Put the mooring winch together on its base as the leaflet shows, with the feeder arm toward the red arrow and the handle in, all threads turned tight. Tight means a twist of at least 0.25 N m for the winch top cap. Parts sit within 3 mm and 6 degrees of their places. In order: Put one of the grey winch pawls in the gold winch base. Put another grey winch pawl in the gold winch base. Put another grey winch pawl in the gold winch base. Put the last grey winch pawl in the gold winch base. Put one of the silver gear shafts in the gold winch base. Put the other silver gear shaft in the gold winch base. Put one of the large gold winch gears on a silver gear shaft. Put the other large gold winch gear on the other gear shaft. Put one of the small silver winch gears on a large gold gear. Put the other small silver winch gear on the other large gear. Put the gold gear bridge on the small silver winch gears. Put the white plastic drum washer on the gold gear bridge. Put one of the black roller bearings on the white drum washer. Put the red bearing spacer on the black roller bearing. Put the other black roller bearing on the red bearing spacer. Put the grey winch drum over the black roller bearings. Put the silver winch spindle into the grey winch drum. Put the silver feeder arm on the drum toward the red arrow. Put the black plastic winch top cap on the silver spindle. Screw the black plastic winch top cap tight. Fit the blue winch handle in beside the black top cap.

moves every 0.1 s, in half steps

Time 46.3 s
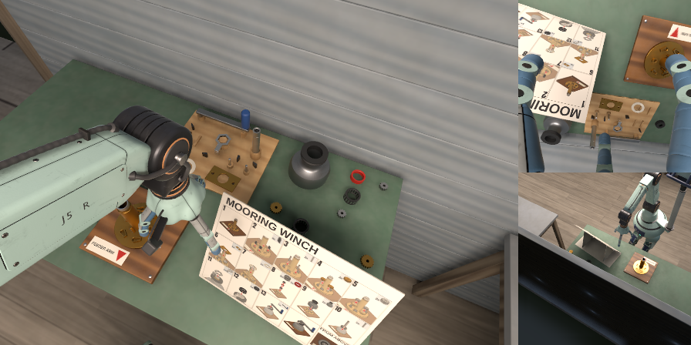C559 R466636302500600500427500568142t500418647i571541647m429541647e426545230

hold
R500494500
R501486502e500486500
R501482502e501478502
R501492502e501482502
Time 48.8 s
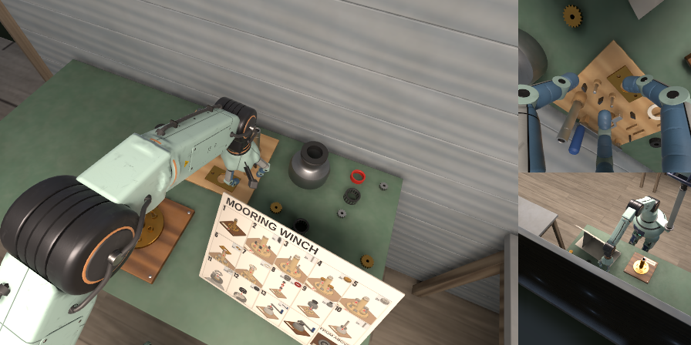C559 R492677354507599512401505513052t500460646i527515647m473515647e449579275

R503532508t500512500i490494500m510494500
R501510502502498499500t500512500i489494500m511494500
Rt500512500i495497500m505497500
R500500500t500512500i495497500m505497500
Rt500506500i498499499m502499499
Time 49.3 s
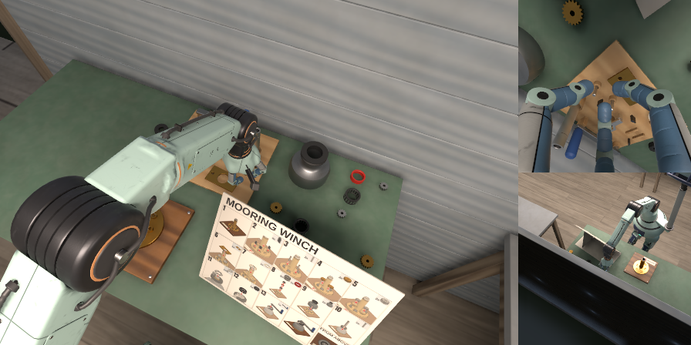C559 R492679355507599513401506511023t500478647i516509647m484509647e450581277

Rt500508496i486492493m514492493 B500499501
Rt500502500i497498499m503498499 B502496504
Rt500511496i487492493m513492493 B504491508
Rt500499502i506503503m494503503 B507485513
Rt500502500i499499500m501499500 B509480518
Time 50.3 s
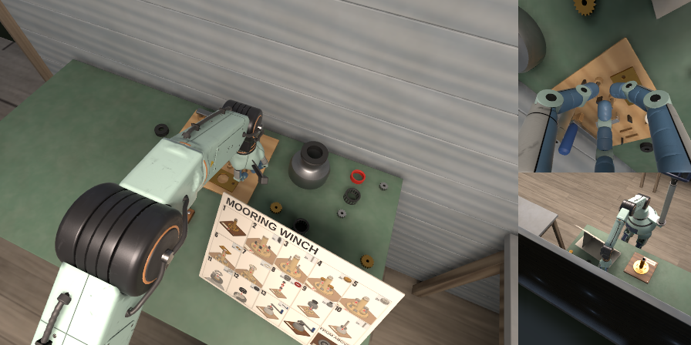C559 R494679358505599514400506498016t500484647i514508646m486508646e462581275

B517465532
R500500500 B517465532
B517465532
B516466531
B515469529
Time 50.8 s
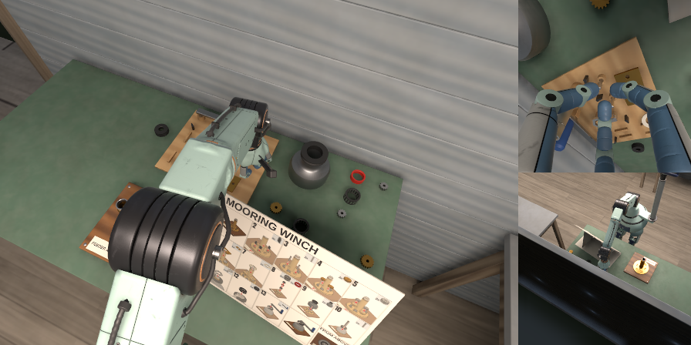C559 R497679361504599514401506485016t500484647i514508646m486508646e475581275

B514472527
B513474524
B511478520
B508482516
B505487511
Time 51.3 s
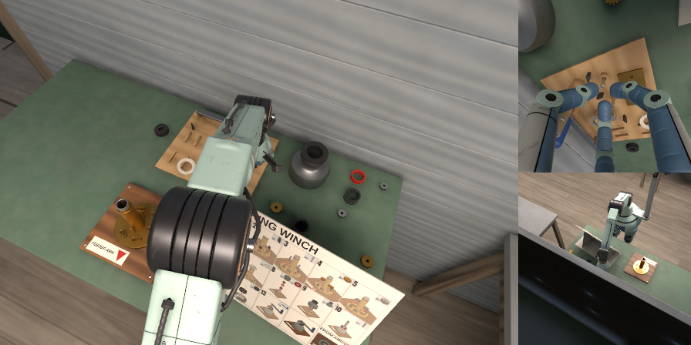C559 R498680364502599514403506478016t500484647i514508646m486508646e483581276

B503492507
hold
hold
hold
hold
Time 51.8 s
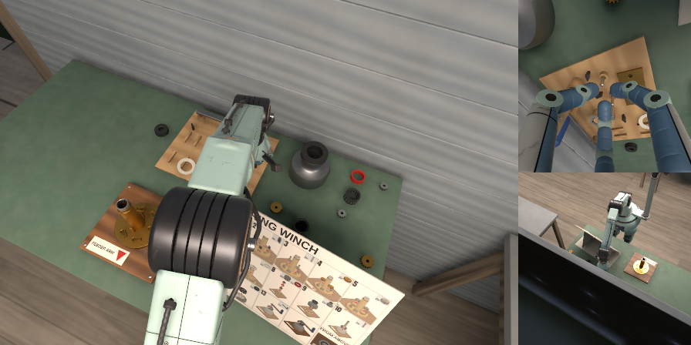C559 R497679364502599515403506477016t500484647i514508646m486508646e484581276

hold
R500512518502494500500
R501526537503486497500
R500538553505480495500
R500544562505476495500
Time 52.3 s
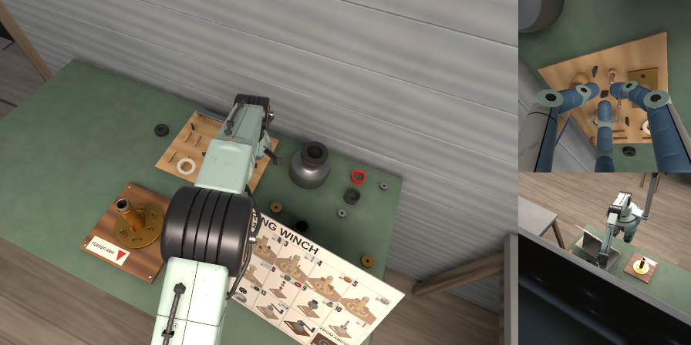C559 R498686373503599517406509466016t500484647i514508646m486508646e485589281

R500550560505476495500
R500552553507480494500
R502546534505488497500
R502538516504494499500
R501522506502498500500
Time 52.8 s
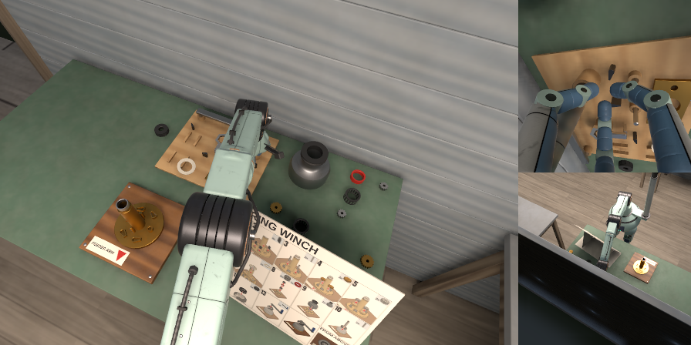C559 R498698383503598520412512454016t500484647i514508646m486508646e485608288

hold
R500502500
hold
R500500500500502502500
R502500500498510511500
R506502499495520522500
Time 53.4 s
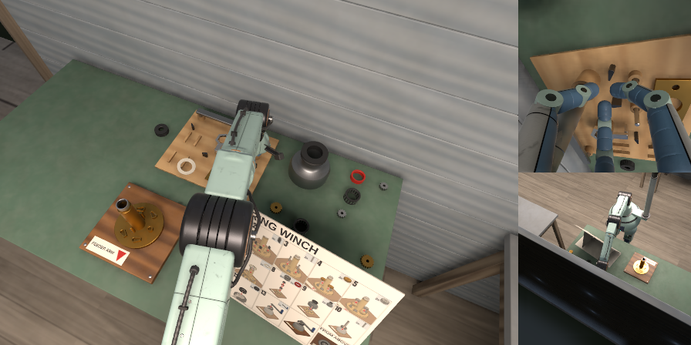C559 R498698383501598520410509457016t500484647i514508646m486508646e485609288

R508504498494524526500
R506502499493522524500
R502500500497512513500
R501502498499504504500
hold
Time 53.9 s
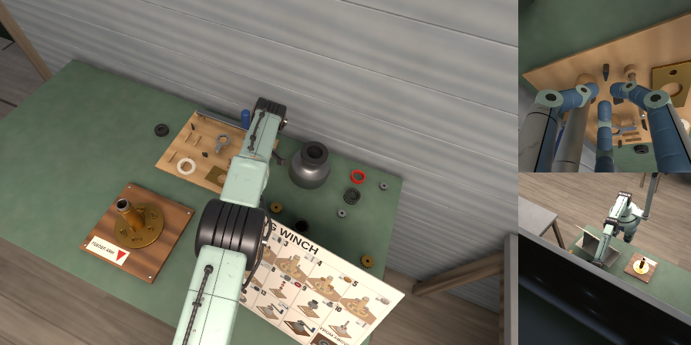C559 R499699382488598517404493471016t500484647i514508646m486508646e490615289

R500500500
hold
R498496500
R494472493
R490442484
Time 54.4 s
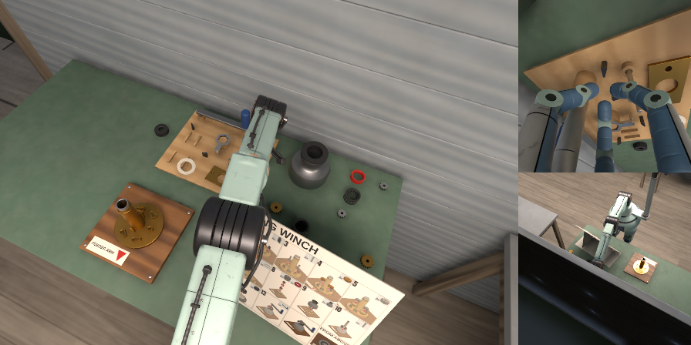C559 R498694381488598517404493472016t500484647i514508646m486508646e490613288

R490414476
R492400473
R494394473
R495394470
R495394472
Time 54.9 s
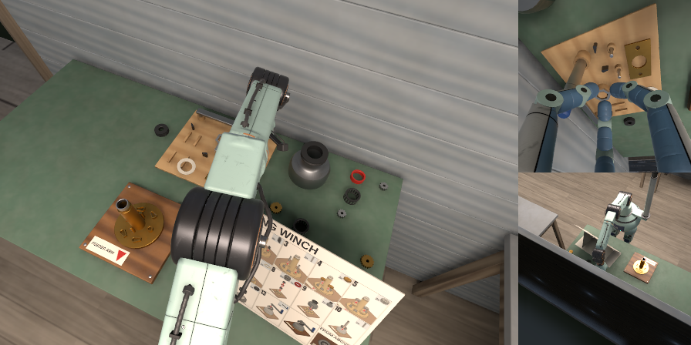C559 R496667374488598517404493472017t500484647i514508646m486508646e488589280

R495394472
R494396473
R494396473
R495396472
R495394472498502500500
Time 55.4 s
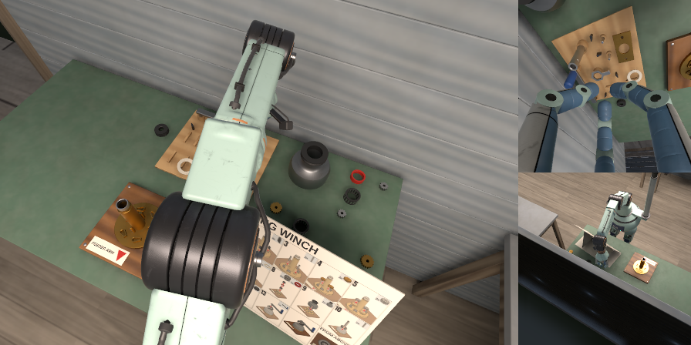C559 R495637367488598517404493472017t500484647i514508646m486508646e486574271

R495396472498508500500
R496394474498514500500
R496398474497528503500
R497404478495542505500
R498418482495554505500
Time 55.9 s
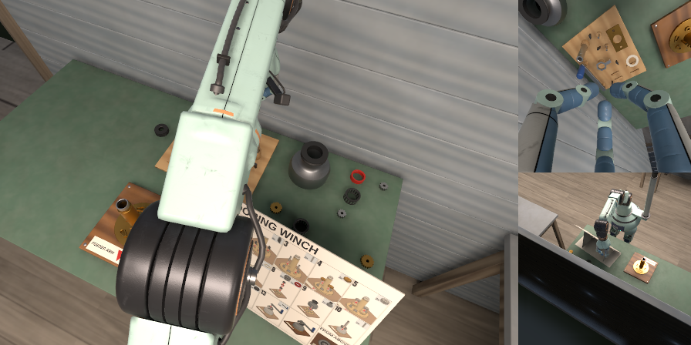C559 R494609360490598518400491499017t500484647i514508646m486508646e484567265

R502442489495562505500
R503464495496564507500
R504480499496564507500
R502490501496566507500
R503500503498566509500
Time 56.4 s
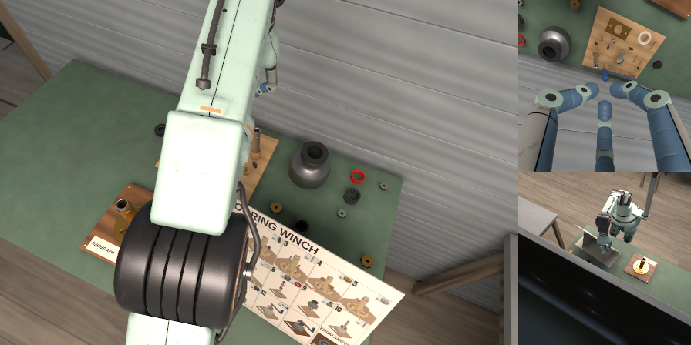C559 R494602359496598519419486557017t500484647i514508646m486508646e483568266

R504510507500566508500
R506518509499568506500
R505536513499566506500
R504554518502564508500
R505576521504556507500
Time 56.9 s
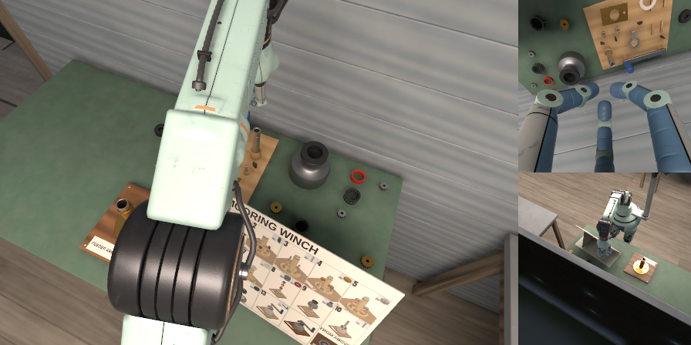C559 R496612363501598520468481593017t500484647i514508646m486508646e482567266

R506594525503546505500
R506604527501532504500
R506604525500518502500
R504604524502508500500
R504604524
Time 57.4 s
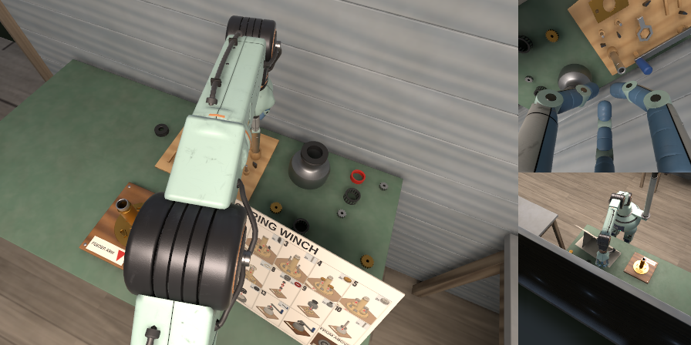C559 R497640369504598520489480597017t500484647i514508646m486508646e483572270

R504608524500500500500
R504606526
R504604526
R504606524
R504604524
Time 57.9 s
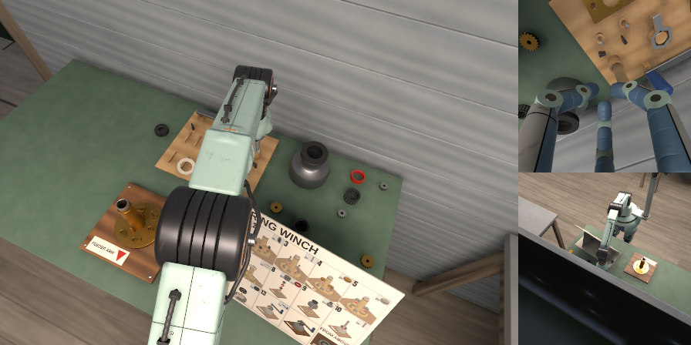C559 R499670376503598520489481598017t500484647i514508646m486508646e484585279

R504606524
R504606524
R503600522
R502582518
R501562514
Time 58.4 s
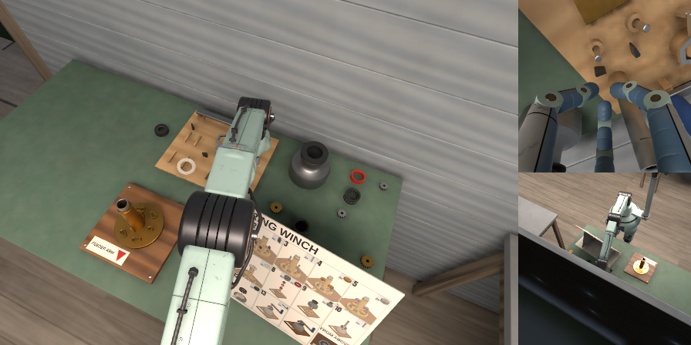C559 R499696381503598520489481598017t500484647i514508646m486508646e485605287

R500532508
R500510502
R500500500
R500500500
R500500500501504504500
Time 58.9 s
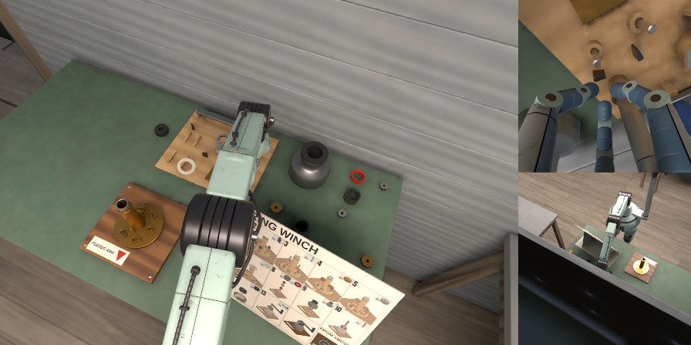C559 R499699382503598520490480597017t500484647i514508646m486508646e485608288

R506500499502518516500
R512500497501532529500
R515502494500538533500
R513500495500536533500
R508498498501522520500
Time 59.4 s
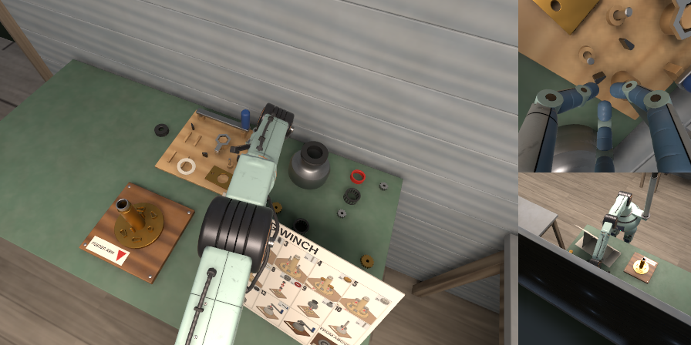C559 R502699381485596522523481595017t500484647i514508646m486508646e492609287

R502500501499506506500
hold
R500500500
R500494498500496500500
R499472494503484495500
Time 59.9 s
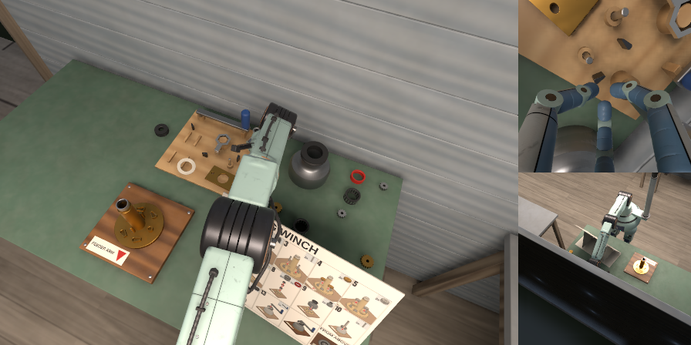C559 R502698381484596522522482596017t500484647i514508646m486508646e493610287

R498446492506468490500
R497420488507452488500
R497404486508444484500
R497398486508440484500
R494400485506440484500
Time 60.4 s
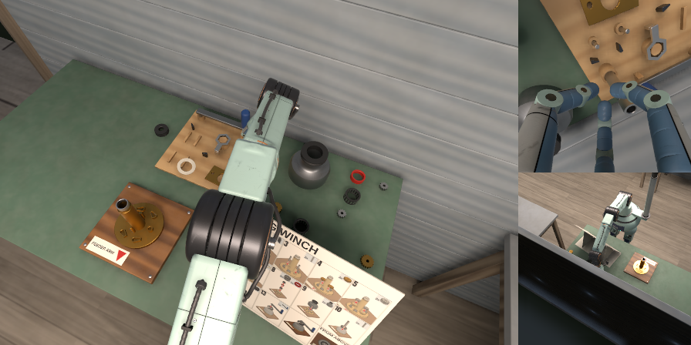C559 R501674378486596523472474592017t500484647i514508646m486508646e491594282

R495398487506440482500
R495400487508438482500
R495406487508430482500
R497412486508422480500
R496438491507418478500
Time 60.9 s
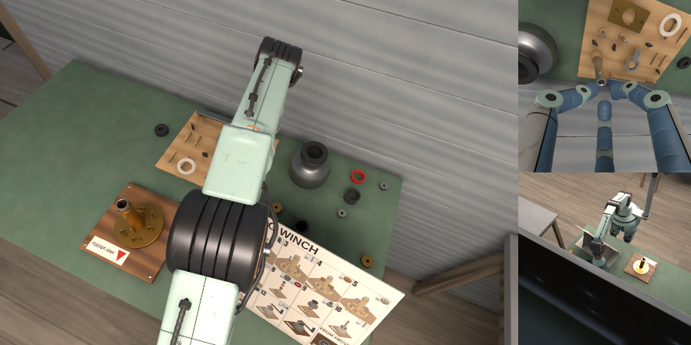C559 R500648375489597522417479552017t500484647i514508646m486508646e489582276

R497464495509414477500
R498502500507414478500
R499530504507416478500
R500562508507420478500
R500584510506424480500
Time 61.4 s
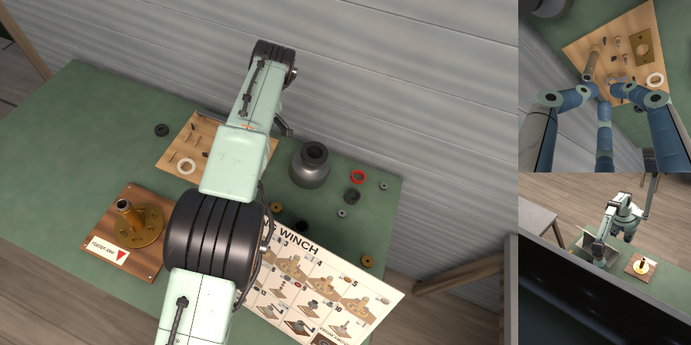C559 R500655375492597521403498475017t500484647i514508646m486508646e488583277

R501598512504432483500
R501602514504442483500
R501602514505444485500
R501600514505446486500
R503600514505446486500
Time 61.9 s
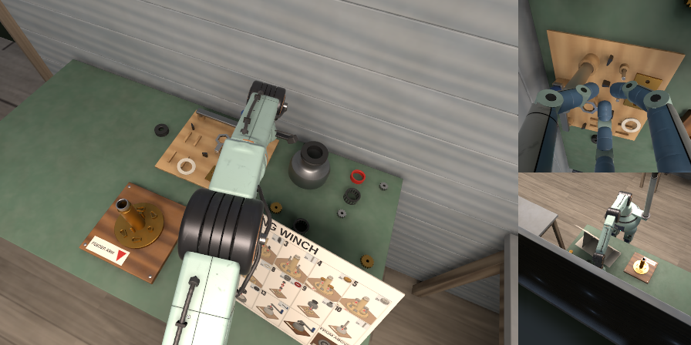C559 R500683379494598520433511427017t500484647i514508646m486508646e488595283

R501596512503448487500
R500578510504458489500
R501556506502470491500
R501530504501484494500
hold
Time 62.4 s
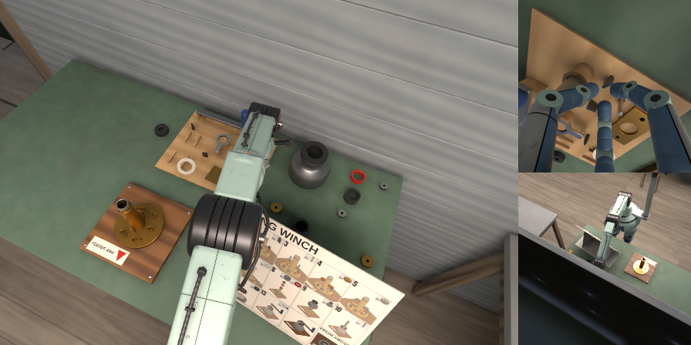C559 R500699381496598520458516411017t500484647i514508646m486508646e488608287

R500500500502500500500
hold
hold
R499494502497522507500
R497490503495546515500
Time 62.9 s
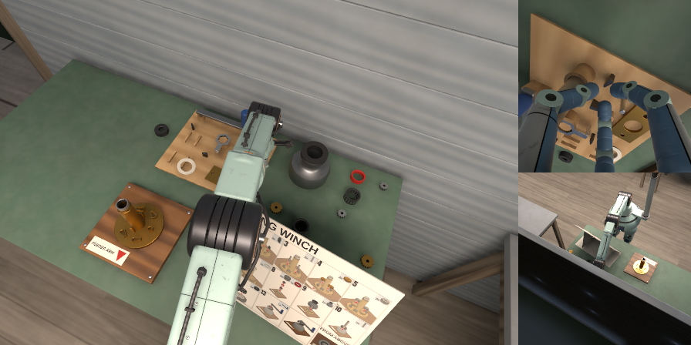C559 R500698381495598520447514416017t500484647i514508646m486508646e488608287

R497490503494552518500
R497494503494552516500
R497500503494554516500
R499504502494554516500
R499510502493552514500
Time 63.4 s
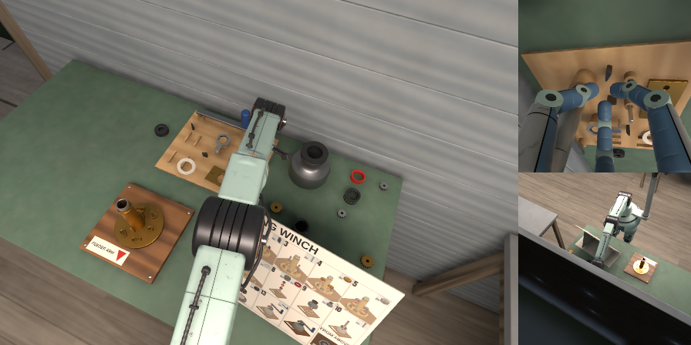C559 R499698382490598518411499453017t500484647i514508646m486508646e489611288

R499512502493546512500
R498508500496526509500
R500502500499508504500
hold
hold
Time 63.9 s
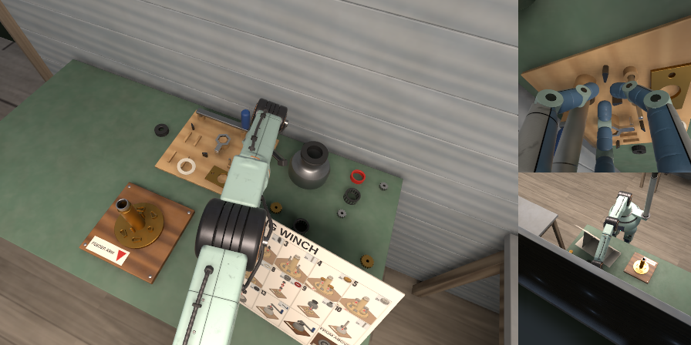C559 R499699382488598517405493469017t500484647i514508646m486508646e490614289

R498508500503480495500
R498516499504460491500
R498524499504460491500
R500530498504466493500
R500532498503480495500
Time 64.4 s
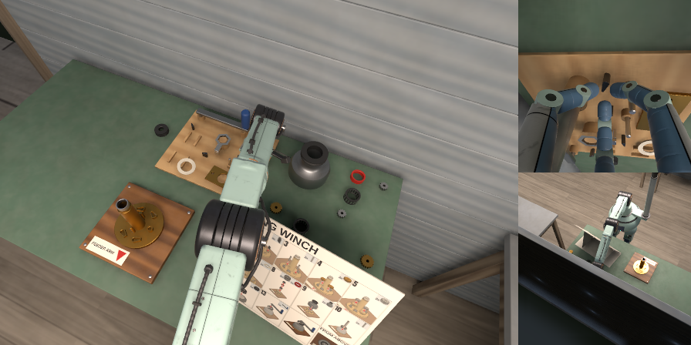C559 R499705381489598517418501443017t500484647i514508646m486508646e490617289

R500532500
R500520500
R500506500
hold
R500500500
Rt500504500i497498500m503498500
Rt500503498i496498498m504498498
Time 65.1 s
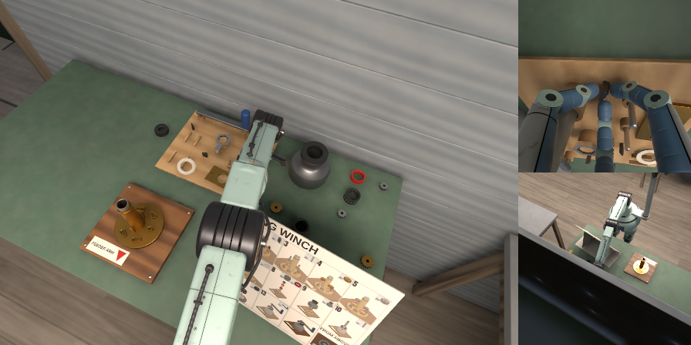C559 R498708381489598517419501442016t500484647i514508647m486508647e489619290

Rt500504500i497498500m503498500
Rt500502499i497498499m503498499
Rt500504499i496497498m504498498
Rt500502499i497498498m503499498
Rt500502499m502499499
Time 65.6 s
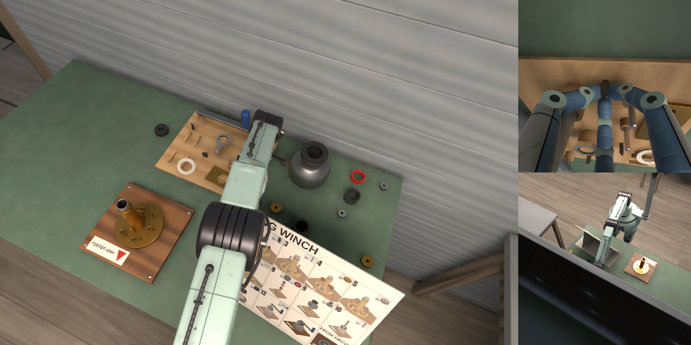C559 R498708381489598517419501442006t500488646i509506645m491505645e489619290

hold
Ri499499500
R502500500
R504500493500504500500
R509500486500508500500i499498499
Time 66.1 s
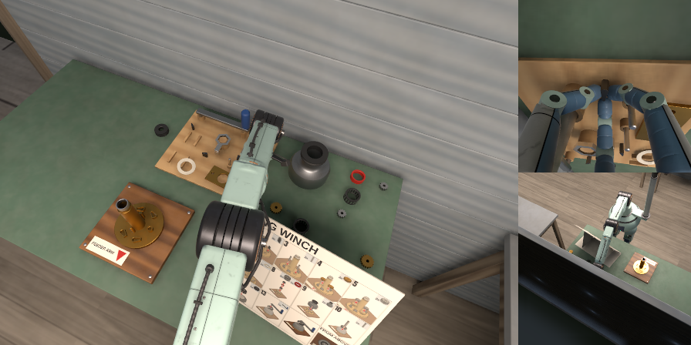C559 R499708381489598517418501443006t500488646i509506645m491505645e490618289

R510500483500508500500t500502499
R510500481500508500500m501499499
R510500481500510500500
R508500484500510500500m501498499
R504500491
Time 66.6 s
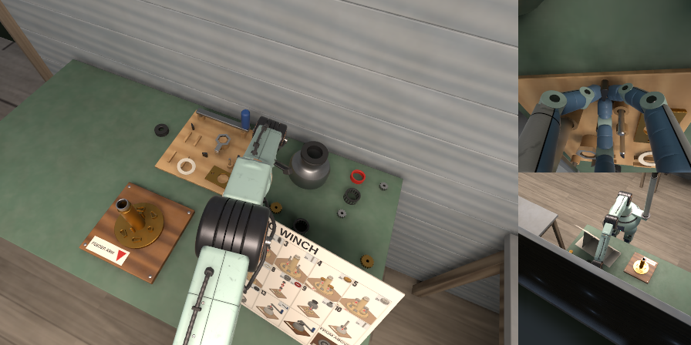C559 R502708376491598518413501450006t500488645i509506645m492505644e491609287

hold
Ri498498499m501499500
R500500500
Ri499498499m501500500
Rt500501500i500499500m500500499
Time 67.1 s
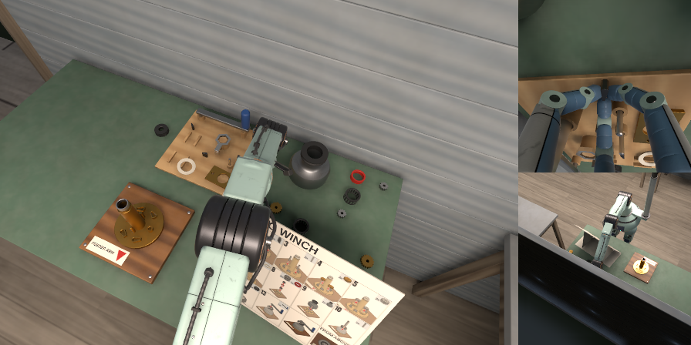C559 R502708375491598518413501450005t500488645i509506645m492504645e491609287

Rt500499500i501501500m499501500
Rt500498500i502501500m498501500
Rt500498500i502501500m498501500
hold
hold
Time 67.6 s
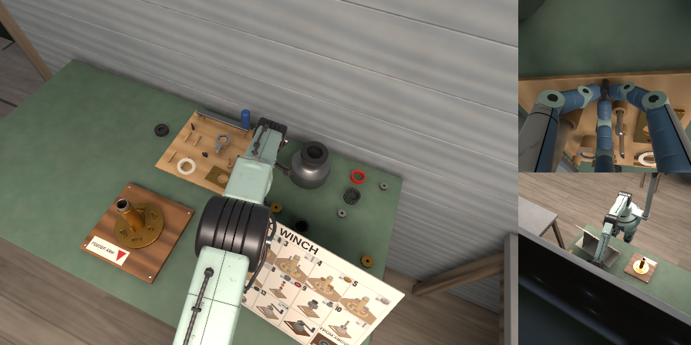C559 R502708375491598518413501450010t500486646i511507645m490505644e491609287

Rt500498500i502501500m498501501
Rt500498501i502501501m497502502
Ri502501501m497502502
Rt500499501i502501501
R500496500
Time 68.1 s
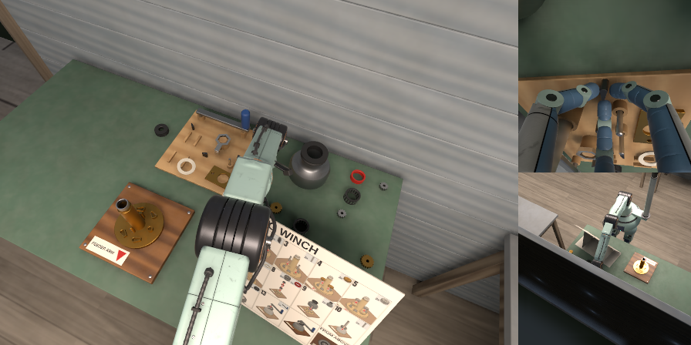C559 R502708375491598518413501450015t500484647i513508646m487507646e491609287

R500474500m499501500
R500448500
R500424498500498500500
R500410498500500500500
R500406500499514502500
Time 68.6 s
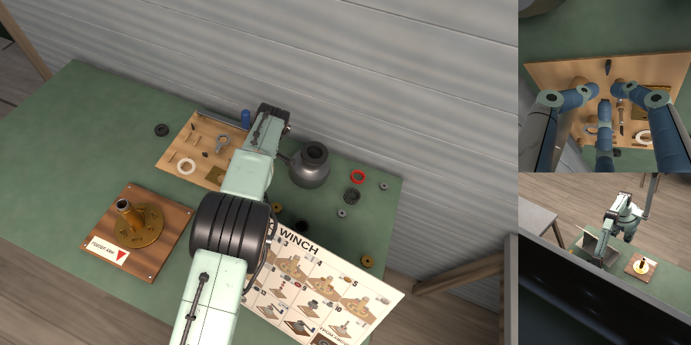C559 R502692375491598519413502450017t500484647i514508646m486508646e490599284

R500414500496532507500
R501436498495558514500
R503458497494578516500
R503474497492586518500
R502484500492588518500
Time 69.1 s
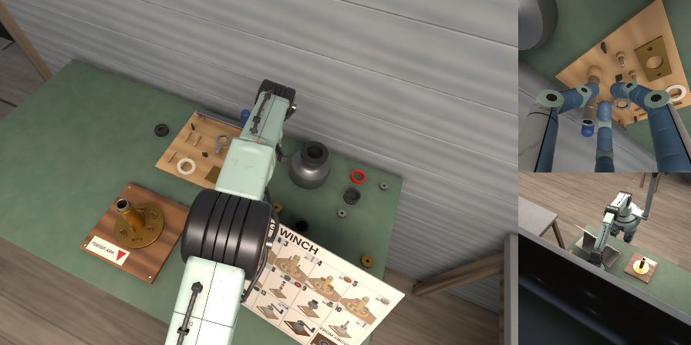C559 R502676375490598520401489507017t500484647i514508646m486508646e490591281

R503490497490588519500
R503492497491590521500
R503494497492588520500
R501496498492588518500
R502498500490588519500
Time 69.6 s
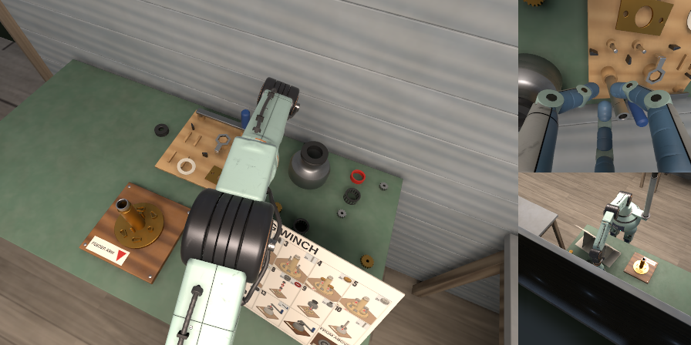C559 R503674374490597520442478579017t500484647i514508646m486508646e491590280

R502500500491590521500
R503502497492588520500
R503502497492588520500
R503508497491590521500
R504510499491588521500
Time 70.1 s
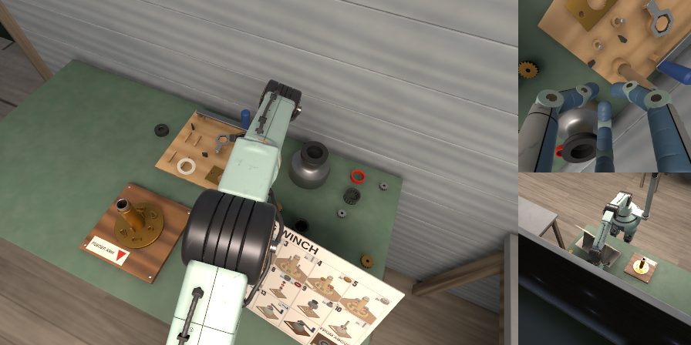C559 R504675374489597521526482595017t500484647i514508646m486508646e491589279

R504516499491586521500
R501522498491588521500
R501530498489590521500
R501540498491588521500
R502562500492578518500
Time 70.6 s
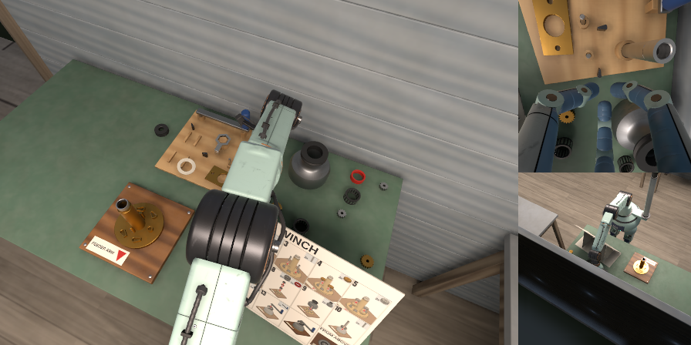C559 R504682373488597522590501544017t500484647i514508646m486508646e492591280

R502576500494564516500
R502574500496538511500
R500558500499516504500
R500532500
hold
